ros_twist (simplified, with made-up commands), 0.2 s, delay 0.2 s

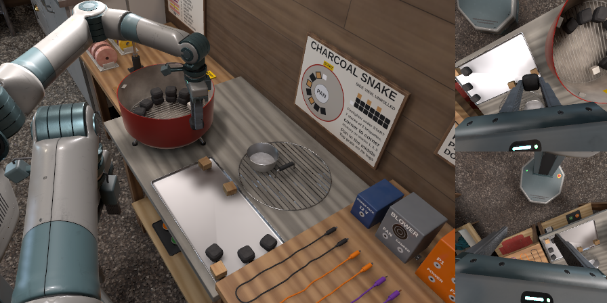R 380 -80 442, 0 0 -100, 0 100 0, 128. L 509 501 243, 1 0 -100, -27 96 -1, 43. Base. Camera 577 -454 1034, 3 72 -70, 100 -1 3

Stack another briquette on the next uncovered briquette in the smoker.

right_twist: {linear: {x: 0.000, y: 0.000, z: 0.000}, angular: {x: 0.00, y: 0.00, z: 0.00}}
right_gripper: {position: 0.128}
left_twist: {linear: {x: -0.151, y: 0.186, z: 0.035}, angular: {x: -0.02, y: -0.01, z: 0.60}}
left_gripper: {position: 0.034}
cmd_vel: {linear: {x: -0.001, y: -0.001}, angular: {z: 0.00}}
